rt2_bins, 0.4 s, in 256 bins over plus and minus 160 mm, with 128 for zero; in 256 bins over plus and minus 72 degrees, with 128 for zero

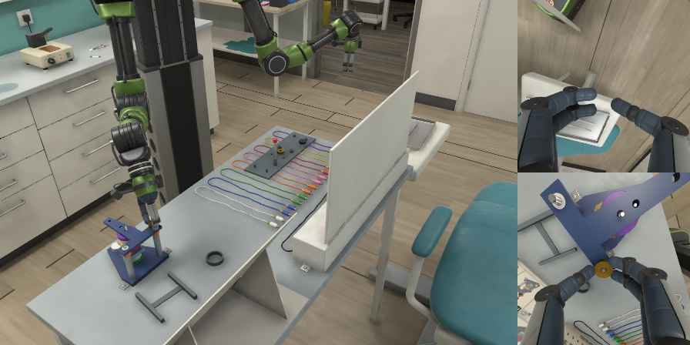R 576 -377 137, -1 1 -100, -100 9 1, 19, tips 0 -21 145, 12 15 146, -12 16 147. L 162 709 181, 0 0 -100, -60 80 -1, 17, tips 0 18 130, 12 -17 131, -12 -16 130. Base. Camera 1532 -633 909, -71 44 -55, 55 84 -3

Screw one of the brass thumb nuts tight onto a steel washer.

0 128 128 127 129 128 205 204 128 125 128 128 130 128 128 131 129 128 128 128 128 128 128 220 128 128 128 128 128 128 128 128 128 128 128 128
